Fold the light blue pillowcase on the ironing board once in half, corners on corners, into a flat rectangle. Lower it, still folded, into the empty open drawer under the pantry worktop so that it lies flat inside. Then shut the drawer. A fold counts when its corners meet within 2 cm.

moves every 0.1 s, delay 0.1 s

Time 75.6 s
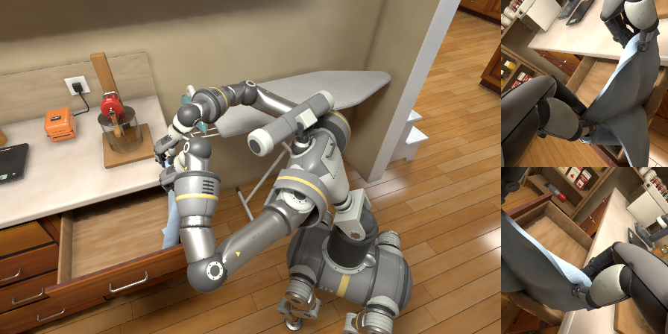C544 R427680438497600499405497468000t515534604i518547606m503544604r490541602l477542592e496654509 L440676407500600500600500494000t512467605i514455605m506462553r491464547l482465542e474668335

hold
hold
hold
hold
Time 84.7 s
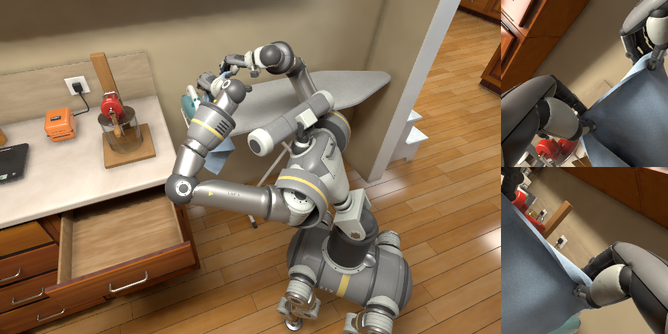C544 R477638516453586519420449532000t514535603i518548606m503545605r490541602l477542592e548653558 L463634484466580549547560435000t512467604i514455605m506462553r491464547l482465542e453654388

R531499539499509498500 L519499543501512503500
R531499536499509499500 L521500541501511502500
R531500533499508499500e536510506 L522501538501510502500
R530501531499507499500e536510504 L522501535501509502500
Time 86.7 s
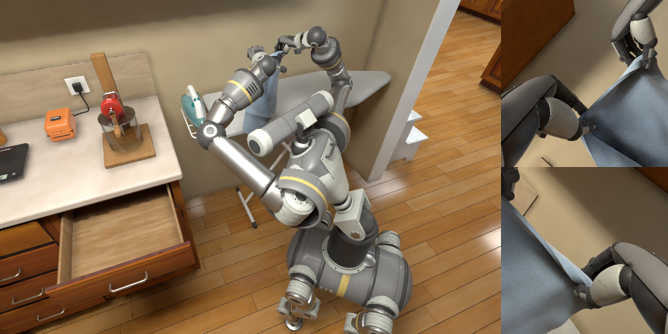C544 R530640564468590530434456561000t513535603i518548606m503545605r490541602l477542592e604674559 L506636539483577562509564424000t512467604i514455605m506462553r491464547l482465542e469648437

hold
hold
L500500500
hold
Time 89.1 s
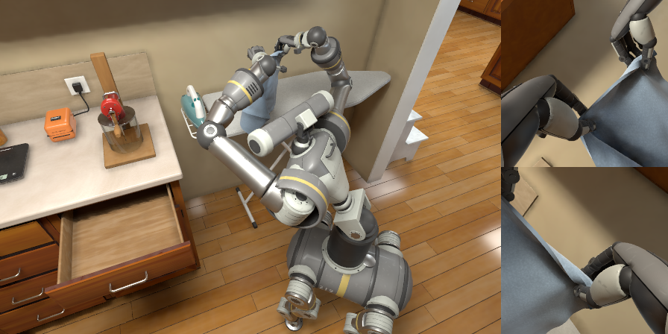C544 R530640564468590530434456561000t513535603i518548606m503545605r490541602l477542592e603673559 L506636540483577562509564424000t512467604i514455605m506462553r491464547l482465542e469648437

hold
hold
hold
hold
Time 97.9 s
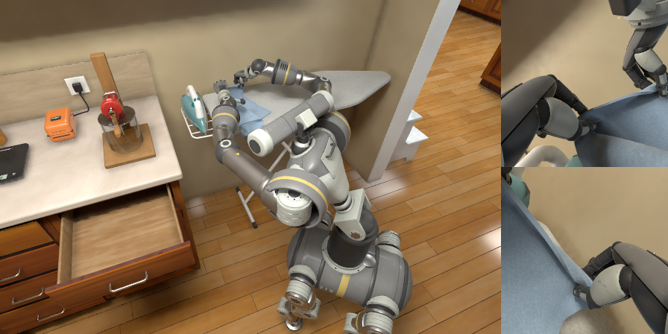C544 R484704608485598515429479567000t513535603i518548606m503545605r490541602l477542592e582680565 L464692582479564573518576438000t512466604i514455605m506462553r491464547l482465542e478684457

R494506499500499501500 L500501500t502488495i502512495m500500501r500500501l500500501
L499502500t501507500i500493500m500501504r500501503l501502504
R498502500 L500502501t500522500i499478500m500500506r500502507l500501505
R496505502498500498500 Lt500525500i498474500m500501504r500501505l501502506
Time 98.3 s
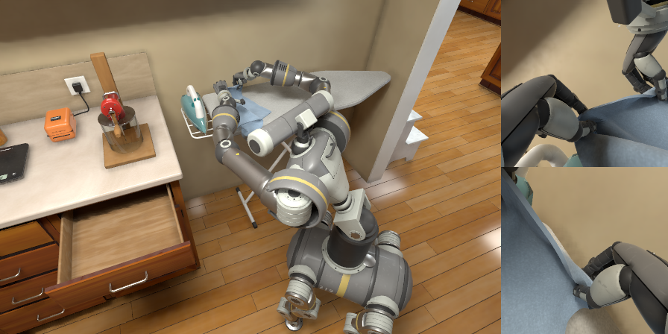C544 R482706608484598514429479567000t513535603i518548606m503545605r490541602l477542592e581681565 L464693582479564573518576438003t513472604i514449605m506463556r492465550l482466545e479684457

R493510505497500497500 L500500500t500521500i499479500l500501504
R492513506497500497500 L499499500t500509500i500492500m500501504r500500502
R493512506497500497500 L500496499i500499500l500500501
R492511506497500497500 L502489495499500500500r500500502
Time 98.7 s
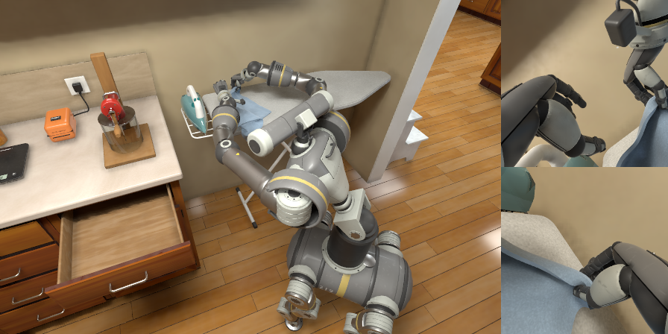C544 R479710610488599510428484568000t513535603i518548606m503545605r490541602l477542592e577681566 L464693582479564573518576438032t513492605i513429606m506464560r492466554l482467549e479684457

R492511505497500497500 L504482490498500500500
R495507503 L505476484497501499500r500500501
R499502501500500499500 L506473481496502499500r500501501e484465482
L506473477495502499500
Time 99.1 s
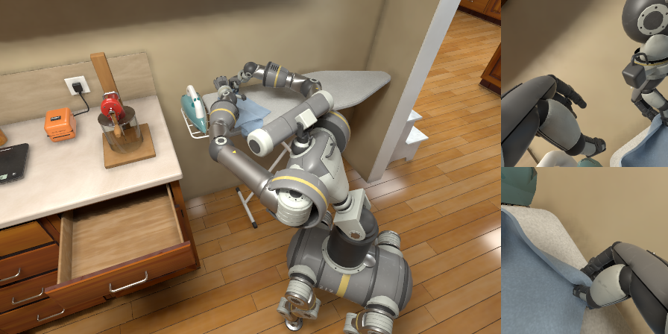C544 R477714612492599507427489568000t513535603i518548606m503545605r490541602l477542592e571683566 L466683576480568571518574435032t513491605i512430606m506464562r492466555l482467550e472673451

L507476475494503499500
L506480472493504498500e486470474
L505481469492505498500e487472473
L505482466491506498500e488473470
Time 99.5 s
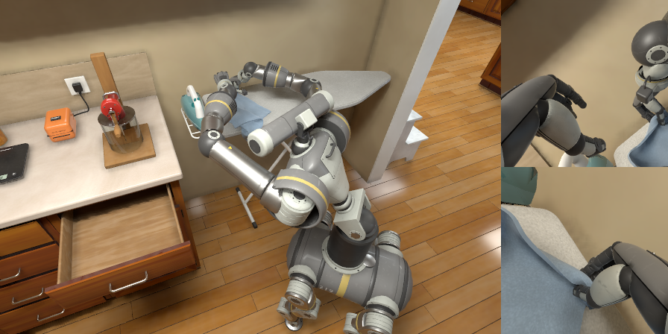C544 R477714612492599507427489568000t513535603i518548606m503545605r490541602l477542592e571683566 L469673563486575565516566427032t513491605i512430606m506464562r492467556l482467550e466659440

L505483463491507498500e489474468
L504484460490508498500e489479468
L503486458488510499500e490482466
L502488455487511499500
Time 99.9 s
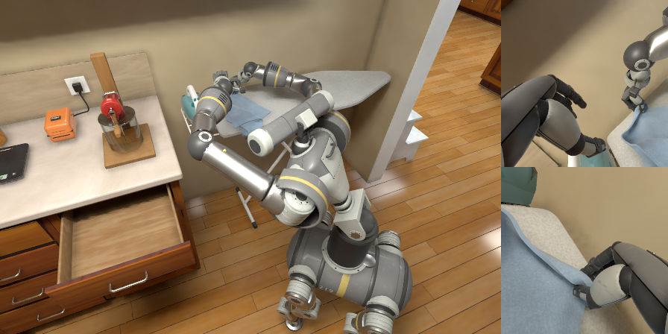C544 R477714612492599507427489568000t513535603i518548606m503545605r490541602l477542592e571682566 L471667547493583555509556418032t513491605i512430606m506464562r492467556l482467550e462651429

L501489453486511499500
L498493450484512500500
L496497449482513501500
L494499450480513502500
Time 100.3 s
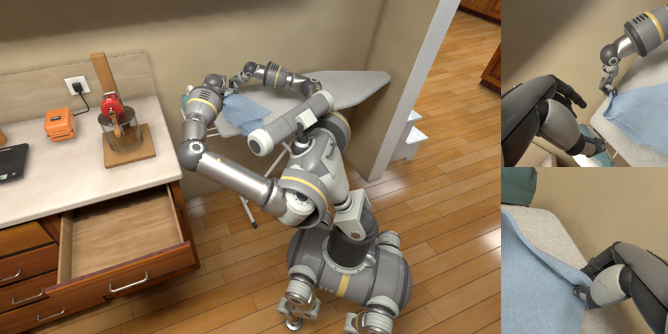C544 R477714612492599507427489568000t513535603i518548606m503545605r490541602l477542592e571683566 L471664525501593536494536407032t513491605i512430606m506464562r492467556l482467550e458648414

L493500453480513503500e498497483
L492501457480512503500e501492488
L491502461480511504500e502493494
L491503469483509504500e500500499
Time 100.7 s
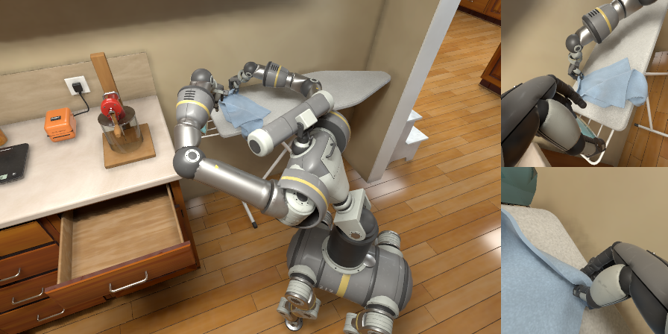C544 R477714612492599507427489568000t513535603i518548606m503545605r490541602l477542592e571683566 L468664502500600504472503404032t513491605i512430606m506464562r492467556l482467550e456646405

L493503478487507503500e498506503
L496502488493504501500e498506504
hold
hold
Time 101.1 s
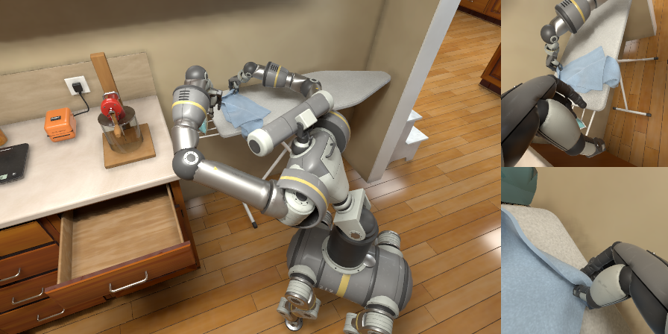C544 R477714612492599507427489568000t513535603i518548606m503545605r490541602l477542592e571683566 L466665495497600492466492406032t513491605i512430606m506464562r492467556l482467550e456648405

L500500501
hold
hold
hold
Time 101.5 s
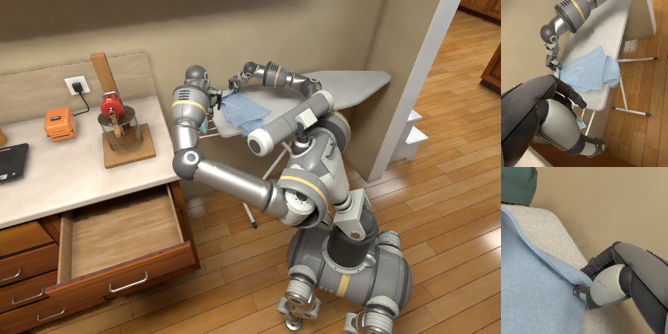C544 R477714612492599507427489568000t513535603i518548606m503545605r490541602l477542592e571682566 L466665495497600492466492406032t513491605i512430606m506464562r492467556l482467550e456648406

hold
hold
hold
hold
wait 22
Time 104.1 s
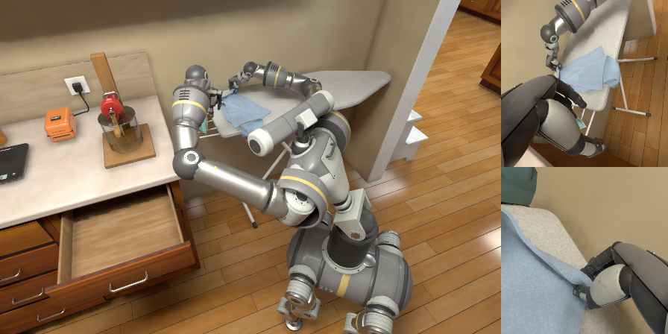C544 R477714612492599507427489568000t513535603i518548606m503545605r490541602l477542592e571682566 L466665495497600492466492406032t513491605i512430606m506464562r492467556l482467550e456648406

hold
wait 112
L505504508502503503500t500499500
L512508517504507506500t500496500i500504500
L518512526507511509500
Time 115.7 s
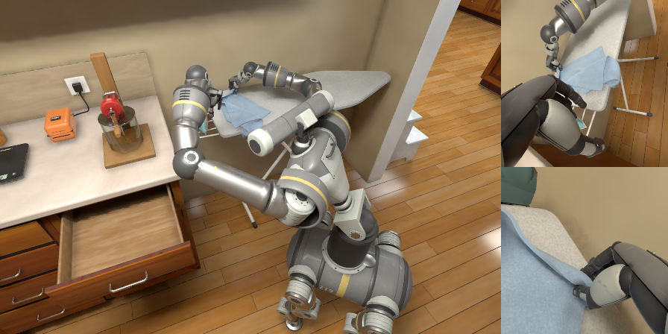C544 R477714612492599507427489568000t513535603i518548606m503545605r490541602l477542592e571682566 L466665497495600494464492407032t513491605i512430606m506464562r492467556l482467550e456648407

L522515533509514511500t500496500i500504500e503505521
L526519538510515512500i500503500e504507525
L530522542511516513500t501490499i501510499m500500499r500500498l500500499e505510528
L530524543512517512500t500498500i500501500m499500500r500499500l500500501e506513530
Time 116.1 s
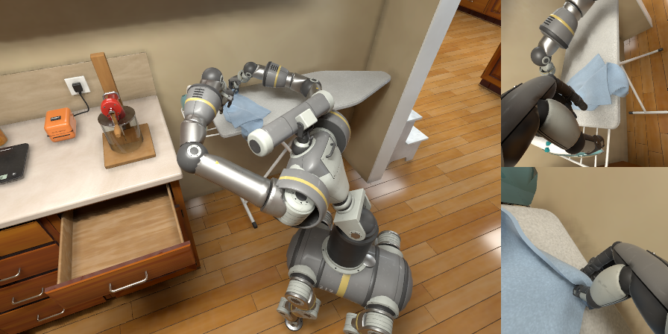C544 R477714612492599507427489568000t513535603i518548606m503545605r490541602l477542592e571682566 L476672511480598508447496415025t513487605i512435606m506464562r492467556l482467550e457651416

L531525543512516511500e508513531
R500500500 L531526542512514511500m500500501r500500501e510514532
L531527542511513510500e513509530
L530527541511512508500e516505530
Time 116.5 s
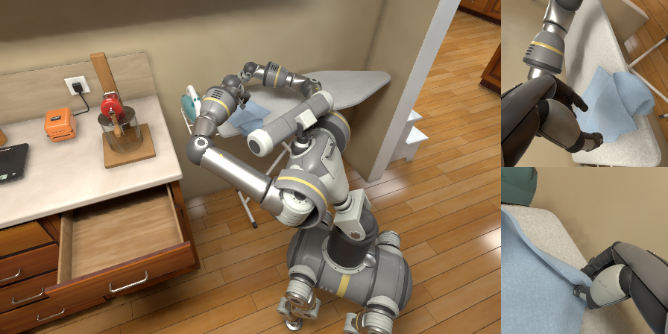C544 R477714612492599507427489568000t513535603i518548606m503545605r490541602l477542592e571683566 L489683531467589532429499430022t513485605i513436606m505464562r492466556l482467550e461657430

L530528540511511507500e517511530
L530531539511511507500e517519531
L530531538510510506500e518525531
L527529534509508505500e517530527
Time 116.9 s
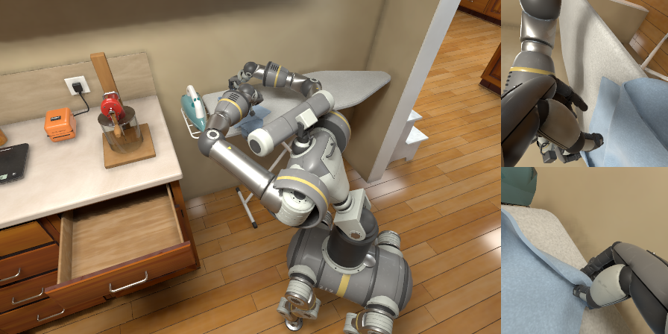C544 R477714612492599507427489568000t513535603i518548606m503545605r490541602l477542592e571682566 L503695550465578552417500444023t513485605i513436606m505464562r492466556l482467551e468662444

L523525528508507504500e517526522
L518519521507505502500e514518516
L513514516505504502500
L506508508
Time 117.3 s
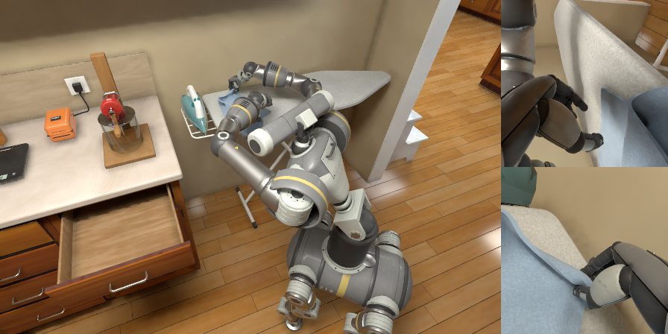C544 R477714612492599507427489568000t513535603i518548606m503545605r490541602l477542592e571682566 L513706563467569564412501453023t513485605i513436606m505464562r492466556l482467551e476672454

L501502502
hold
hold
hold
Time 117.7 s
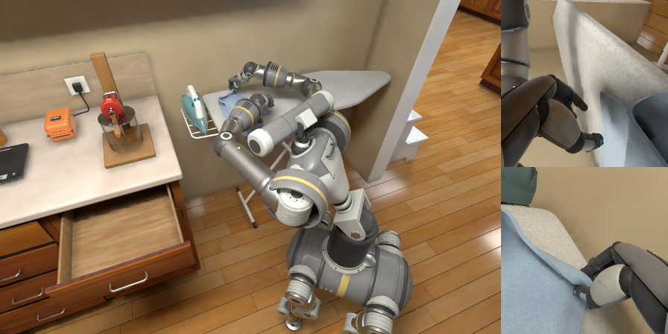C544 R477714612492599507427489568000t513535603i518548606m503545605r490541602l477542592e571682566 L515708565467568566411501455023t513485605i513436606m505464562r492466556l482467551e477674456

L500500500
hold
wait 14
Le499509500
Le499522501
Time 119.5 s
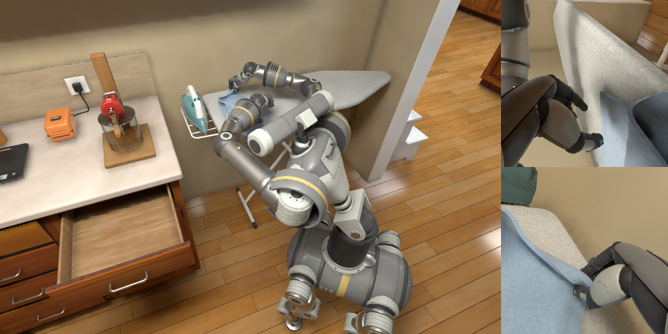C544 R477714612492599507427489568000t513535603i518548606m503545605r490541602l477542592e571682566 L515708565467568566411501455023t513485605i513436606m505464562r492466556l482467551e477674456

Le501529501
Le504529501
Le506529502
L501502502e508526503
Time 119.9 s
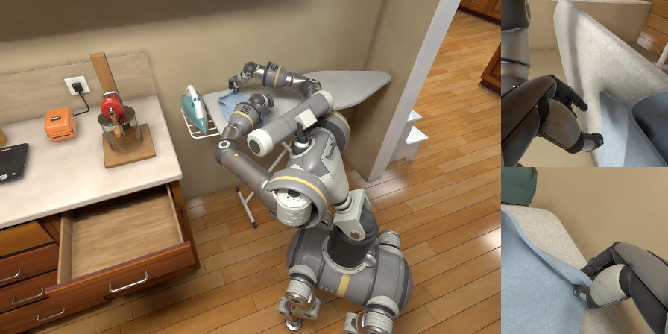C544 R477714612492599507427489568000t513535603i518548606m503545605r490541602l477542592e571682566 L515708565467568566411501455023t513485605i513436606m505464562r492466556l482467551e478685456

L504510507501500500500e508513504
L507516511502500500500e507501505
L506521508502500500500e504498503
L503523504e500499501
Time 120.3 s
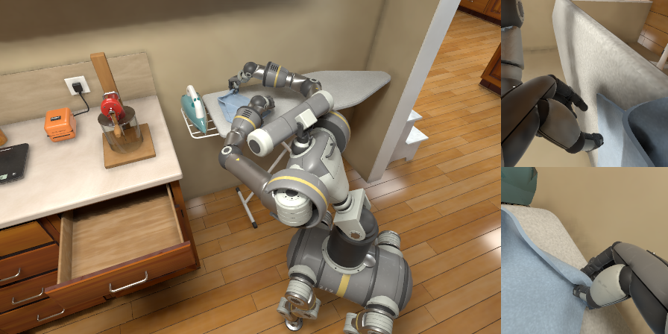C544 R477714612492599507427489568000t513535603i518548606m503545605r490541602l477542592e571683566 L517711568467567567411502455023t513485605i513436606m505464562r492466556l482467551e481692458

L500514501e499500500
L500504500
hold
hold
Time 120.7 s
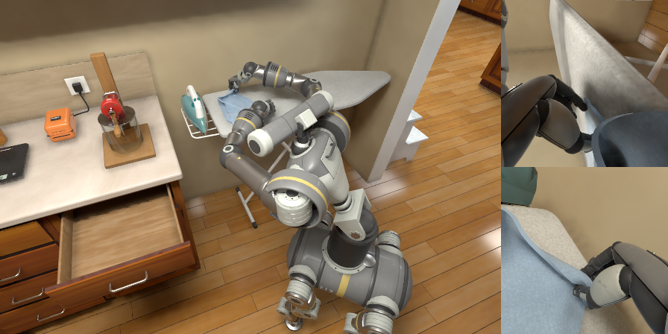C544 R477714612492599507427489568000t513535603i518548606m503545605r490541602l477542592e571683566 L517717569467566568411502455023t511485605i512436606m505464562r492466556l482467551e481691458

Lt503501500
hold
hold
hold
Lt504501500i501500499
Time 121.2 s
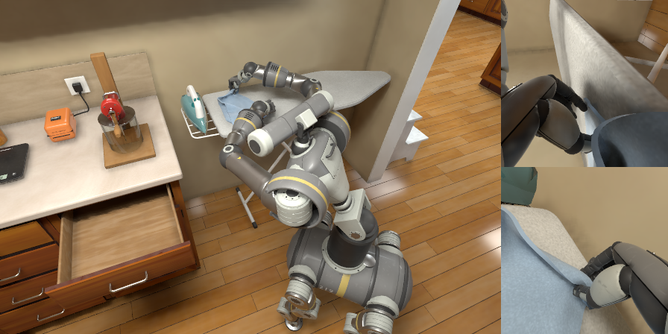C544 R477714612492599507427489568000t513535603i518548606m503545605r490541602l477542592e571683566 L517717569468566568411502455023t511485604i512436606m505464562r492466556l482467551e481691458

Lt503500500i501502499
Lt502496500i501505500
Li500504500
hold
Lt502495500i501505500
Li501505500
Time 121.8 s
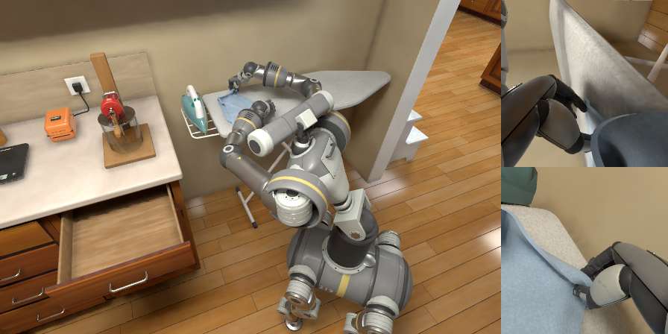C544 R477714612492599507427489568000t513535603i518548606m503545605r490541602l477542592e571683566 L517717569468566568411502455020t511483604i512438605m505464562r492466556l482467551e481691458

Lt502495500
Lt502495500i500506500
Lt502495500
Lt502495500i501506500
Lt502495500i501507500
Lt502494500i501508500
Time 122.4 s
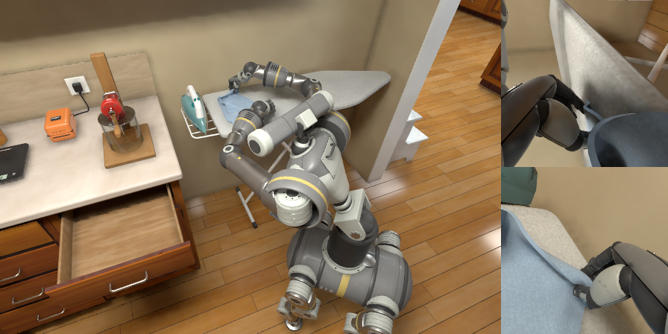C544 R477714612492599507427489568000t513535603i518548606m503545605r490541602l477542592e571683566 L517717569468566568411502455015t511480605i512441606m505464562r492466556l482467551e481691458

Lt502494500i501508500
Lt502494500i502510499
Lt501494500i501509499
Lt501493500
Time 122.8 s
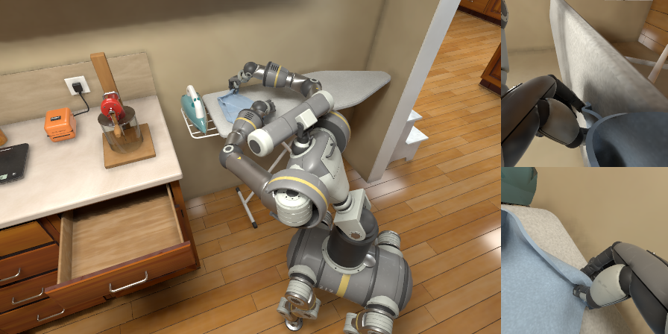C544 R477714612492599507427489568000t513535603i518548606m503545605r490541602l477542592e571683566 L518717569468566568411502455009t511476605i512446607m505464562r492466556l482467551e481691458

Lt502494499
Lt503489497i503515496m500500499r500500499l501500499
Lt503482494i504522492m500500497r500500497l501500498
Lt503485494
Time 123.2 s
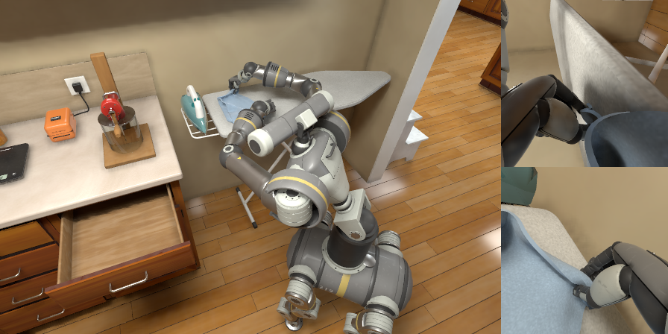C544 R477714612492599507427489568000t513535603i518548606m503545605r490541602l477542592e571683566 L518717569468566568411503455001t511471605i513450607m505464562r492466556l482467550e481691458

Lt502489496i503515494m500500497l501500498
Lt502492497i502512496m500500497r500500498l501500498
Lt501493498i501510497r500500498
L499502500t501488496i501515494m500500497r500500498l500500498
L498500500t503483494i504519492r500500498l500500498
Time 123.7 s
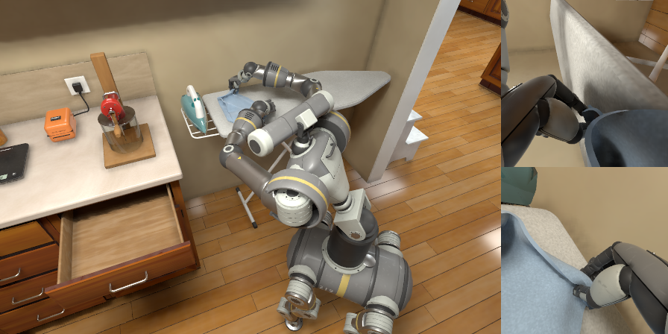C544 R477714612492599507427489568000t513535603i518548606m503545605r490541602l477542592e571683566 L518717569468566568411503455000t512469604i514454606m506464558r492466552l483467547e481691458

L497496499500499499500t503483493i504520491m500500497r500500498l500500498e497493499
L495489498500499498500r500500498l500500498e494485497
L494482497500499497500t503483493r500499498e492480496
L492479496500498496500m500499498e491478495
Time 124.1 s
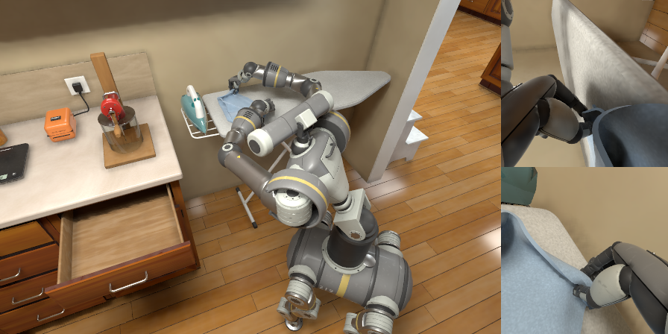C544 R477714612492599507427489568000t513535603i518548606m503545605r490541602l477542592e571683566 L516715569468567568411504454000t512469604i514454606m506464555r492467550l482467545e480688458

L492480496501498496500l500499499e492482494
L494482497501499496500r500499499e494489495
L496488498
L498496499l500499499
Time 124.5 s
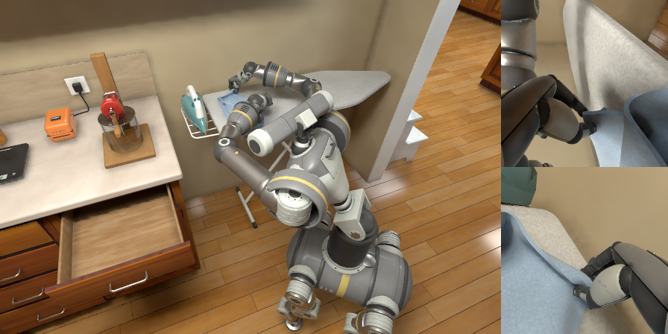C544 R477714612492599507427489568000t513535603i518548606m503545605r490541602l477542592e571683566 L513705567471568567413510452000t512469604i514455606m506463553r492465548l482466544e476680455

Lr499499499
hold
hold
hold
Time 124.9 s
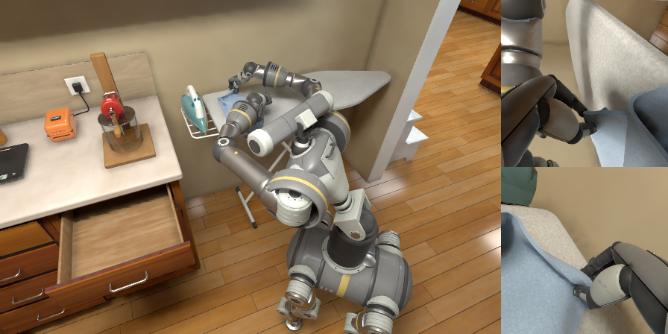C544 R477714612492599507427489568000t513535603i518548606m503545605r490541602l477542592e571683566 L513705567471568567413510452000t512469604i514455606m506463553r491464547l482465543e476680455

hold
L500500500
hold
R500495500501500500500 L498495499500499498500e498496498
R500485500502499500500 L495487496502499496500e494488494
R501472499504498501500 L491477493503498494500e490484489
R502462498506497501500 L489469491504497492500e488480486
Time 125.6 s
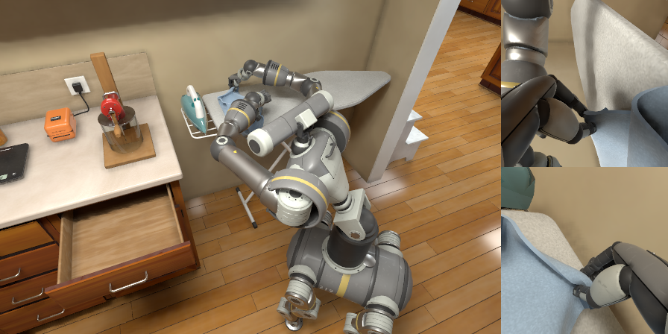C544 R477709612492599509427487567000t513535603i518548606m503545605r490541602l477542592e571682566 L511701566473568568414514451000t512469604i514454606m506463553r491464547l482465543e475678454

R503456499507496501500 L489464491505497490500e488477485
R503451498507496502500 L490460491505498490500e489473484
R504449497508496502500 L492458491505498489500e491475485
R505449497508496501500 L493458493506497489500e494475486
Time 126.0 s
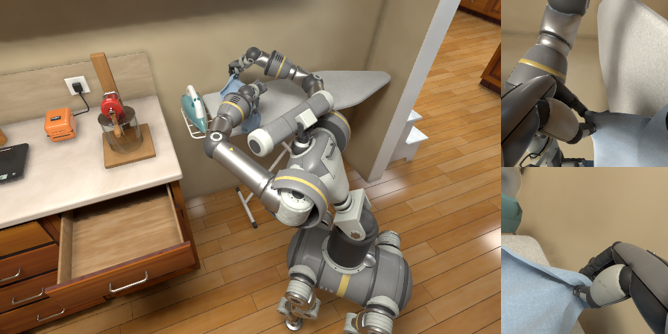C544 R478689611488597520423479561000t513535603i518548606m503545605r490541602l477542592e572678566 L507684562480566572419530449000t511469604i514454606m506463553r491464547l482465543e470667448

R506449497508496502500 L495458495506497490500e497478488
R506449497508496502500 L498458496505498490500e499484492
R507450498509496502500 L499458498505498490500e501481492
R509452499509496502500 L500459499506498490500e504478496
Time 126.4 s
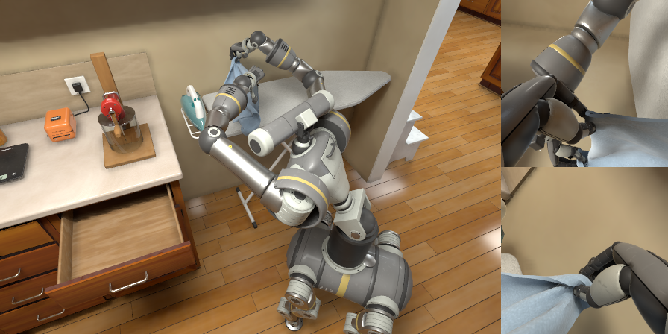C544 R481666610484594531421469552000t513536603i518548606m503545605r490541602l477542592e572672566 L506665560487563577428547450000t511468604i514454606m506463553r491464547l482465543e468658442

R512453501508496502500 L504459500506498491500e504486498
R514455501508496502500 L506461500505498492500e503497502
R515457502508496502500 L508464500505498492500e503500504
R516460504508496502500 L509466501505499492500e505499506
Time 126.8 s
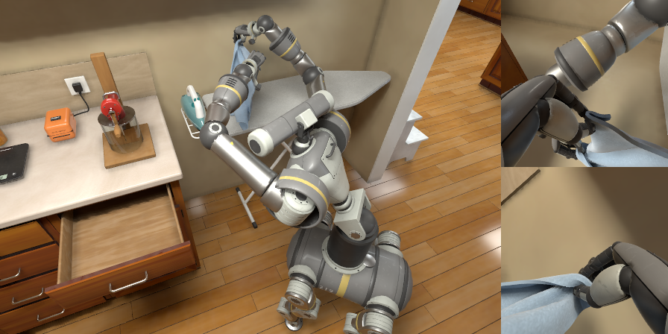C544 R486645611479588542419460543000t513536603i518548606m503545605r490541602l477542592e571667565 L508647560493558581436560452000t510468604i514454606m506463553r491464547l482465543e470652442

R517461505508496502500 L512466502505499493500e507501509
R518461504508496502500 L513467502505499493500e507505511
R518464504507497502500e494492498 L513469502504499493500e509507515
R517467505507497502500e491494499 L512471503504499494500e511507516
